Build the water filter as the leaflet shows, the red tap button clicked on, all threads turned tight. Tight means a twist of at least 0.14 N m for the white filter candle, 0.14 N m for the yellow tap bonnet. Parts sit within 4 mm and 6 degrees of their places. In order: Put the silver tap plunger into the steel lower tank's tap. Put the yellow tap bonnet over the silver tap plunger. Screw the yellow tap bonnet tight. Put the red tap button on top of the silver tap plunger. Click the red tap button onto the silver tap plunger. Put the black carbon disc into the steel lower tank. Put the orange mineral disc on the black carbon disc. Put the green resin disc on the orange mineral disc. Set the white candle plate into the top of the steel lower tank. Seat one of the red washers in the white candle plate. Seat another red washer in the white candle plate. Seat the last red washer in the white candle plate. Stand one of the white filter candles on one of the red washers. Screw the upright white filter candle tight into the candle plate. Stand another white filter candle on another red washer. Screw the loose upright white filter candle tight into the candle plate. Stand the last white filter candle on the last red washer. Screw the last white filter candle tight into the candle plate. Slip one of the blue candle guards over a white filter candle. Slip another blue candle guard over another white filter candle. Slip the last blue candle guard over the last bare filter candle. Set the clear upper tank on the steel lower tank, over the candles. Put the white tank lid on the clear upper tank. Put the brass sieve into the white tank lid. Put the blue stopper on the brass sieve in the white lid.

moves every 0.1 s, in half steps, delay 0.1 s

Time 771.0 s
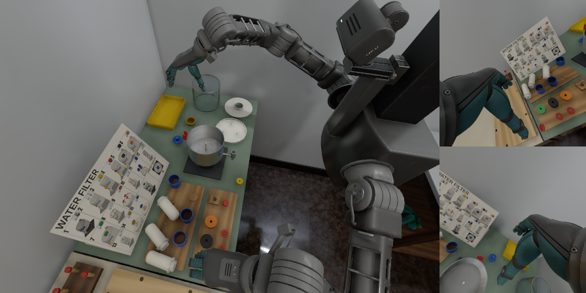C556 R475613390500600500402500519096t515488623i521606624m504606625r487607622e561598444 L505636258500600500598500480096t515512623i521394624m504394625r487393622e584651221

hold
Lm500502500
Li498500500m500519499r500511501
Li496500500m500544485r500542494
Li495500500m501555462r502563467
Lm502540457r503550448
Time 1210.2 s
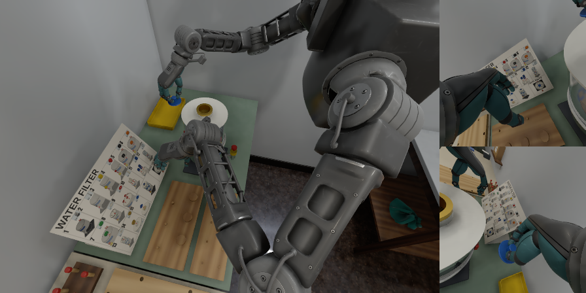C556 R460633401501600501423502436012t515532624i521560625m504559625r487555622e544613469 L467652335501600501599499489060t515491625i521416625m504416625r488415622e526600247

R540396470501506498500
R544398466501506498500
R550404460501506498500
R557412454500506500500
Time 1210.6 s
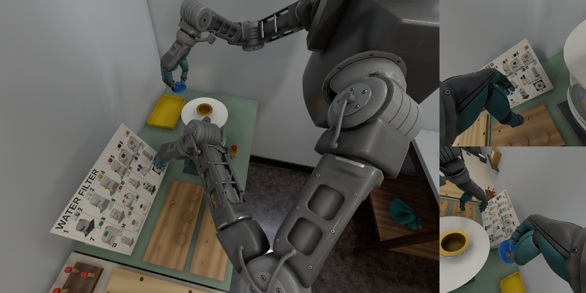C556 R469612394502600502420502440012t515532624i521560625m504559625r487555622e537608468 L467652335501600501599499489060t515491625i521416625m504416625r488415622e526600247

R566430446500506500500
R572452442
R571494446499504497500
R561532455499504497500
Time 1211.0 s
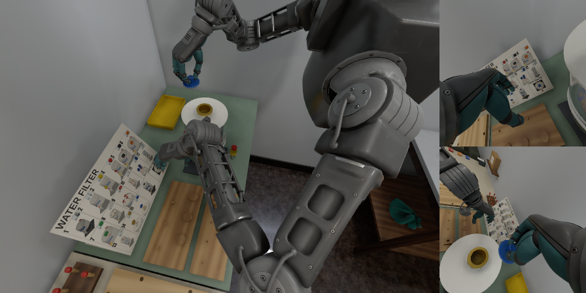C556 R483602383501600501418502443012t515532624i521560625m504559625r487555622e533607462 L467652335501600501599499489060t515491625i521416625m504416625r488415622e526600247

R543566467501504498500
R525576480500504500500
R512568492t500509498i499494498m500495498
R505550498500502500500
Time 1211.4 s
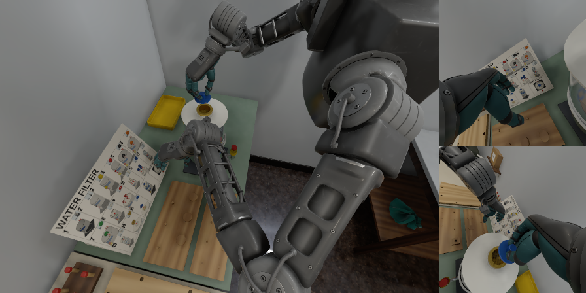C556 R490616378502600502416502445012t515532624i521560625m504559625r487555622e539614462 L467652335501600501599499488060t515491625i521416625m504416625r488415622e526600247

R502526501
R500510500t501510497i500494498
hold
hold
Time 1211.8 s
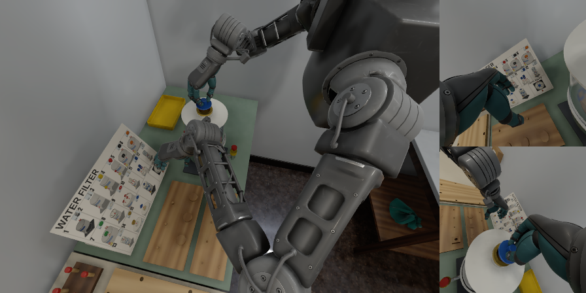C556 R490619378502600502416502446012t515532624i521560625m504559625r487555622e541615463 L467652335501600501599499489060t515491625i521416625m504416625r488415622e526600247

R503502499498500499500
R504506500
R504510500498500499500
R503512499
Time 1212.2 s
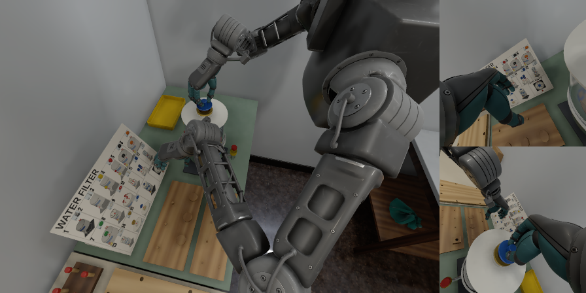C556 R491620378502600501416502446012t516532624i521560625m504559625r487555622e542615463 L467652335501600501599499489060t515491625i521416625m504416625r488415622e526600247

R500514500
R500516500
R500520500
R500524500
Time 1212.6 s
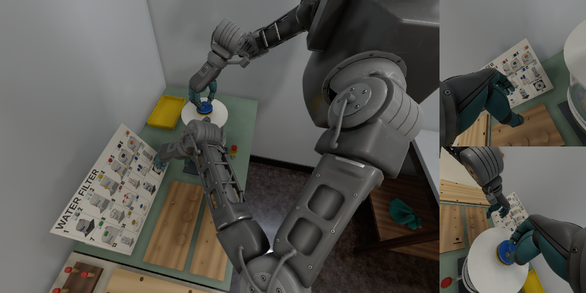C556 R491623378502600500416502445012t516532624i521560625m504559625r487555622e543616464 L467652335501600501599499489060t515491625i521416625m504416625r488415622e526600247

R500524500t500511497
R502524501500500500500t500513496i499493498m501495498
Rt501514496
Rt501516495i499492497
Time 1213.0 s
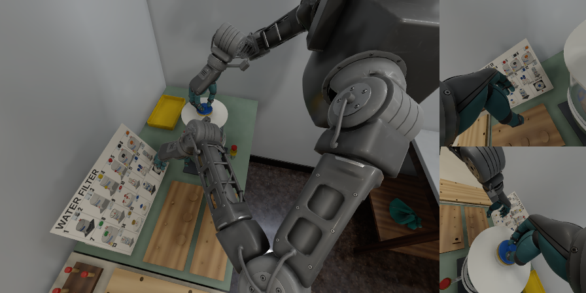C556 R490625378501600500416501445012t515532624i521559625m504558625r487555622e545617464 L467652335501600501599500489060t515491625i521416625m504416625r488415622e526600247

hold
hold
R502522501
R502526501
hold
R502528501
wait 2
R502520501
R502512501
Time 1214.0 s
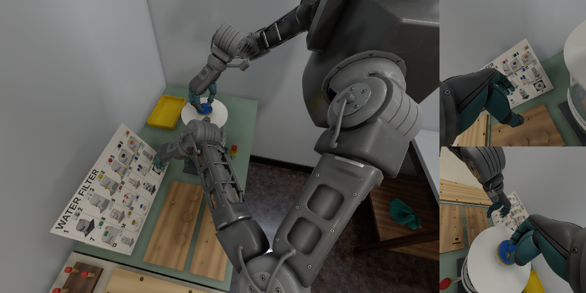C556 R490625377502600500416501445012t516532624i521559624m504558625r487555622e545617464 L467652336501600501599500489060t515491625i521416625m504416625r488415622e526600247

R502506501
R501502503
R497502503
R492502503
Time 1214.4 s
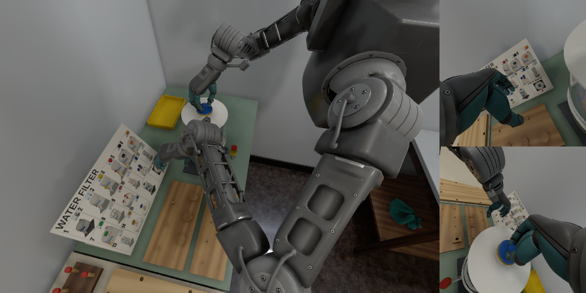C556 R490625378502600500416502445012t516532624i521559625m504558625r487555622e545617464 L467652335501600501599499489060t515491625i521416625m504416625r488415622e526600247

R492502503
Rt501511497i500494498m500496499
Rt500504499i500498499m500499499
Rt500499500i500501500m500501500r500501500
Rt500497500i500503500m500503500r500504500
Rt500495500i500505500m500505500r500506500
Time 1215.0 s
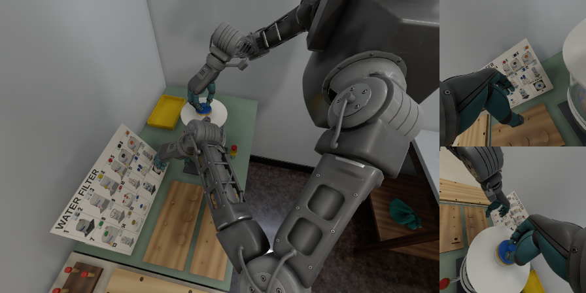C556 R489625378502600500416502445014t516530624i521561625m504559625r487555622e545617464 L467652335501600501599499489060t515491625i521416625m504416625r488415622e526600247

Rt499494500i500507500m500510500r500512500
Rt499494501i500508501m500510501r500511500
Rt499494501i500507501m500509501
Ri500506501
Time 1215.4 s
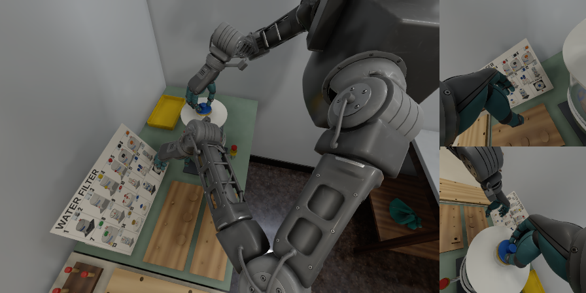C556 R489625378502600500416502446027t515525624i521567625m504567625r487566622e545617464 L467652335501600501599499489060t515491625i521416625m504416625r488415622e526600247

hold
Rt500502500
Rt500503500m500501501
Rt500503500i500501501m500500501
